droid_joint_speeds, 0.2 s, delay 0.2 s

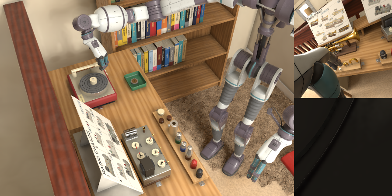R joints 30 52 1 71 85 -102 -86, 565 -618 169, 0 -1 -100, 20 98 -1, 14, tips 21 37 153, 34 73 155, 9 71 154. L joints 61 78 -71 125 43 -58 58, 556 356 214, 0 0 -100, -100 0 0, 119, tips 21 14 152, 30 -130 154, 6 -130 154. Torso joints 569. Base. Camera 1369 478 1404, -48 -45 -75, -68 73 0

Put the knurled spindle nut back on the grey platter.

[0.71, -0.08, -0.79, -0.63, 0.02, -0.19, -0.70, 1.00, 0.000, 0.000, 0.000, 0.000, 0.000, 0.000, 0.000, 0.000, 0.000, -0.01, 0.00, -0.01, -0.01, 0.00, 0.00, 0.00, 0.00, 0.000, 0.000, 0.000, 0.000, 0.000, 0.000, 0.000, 0.000, 0.000, 0.003, 0.000, 0.000, 0.00]
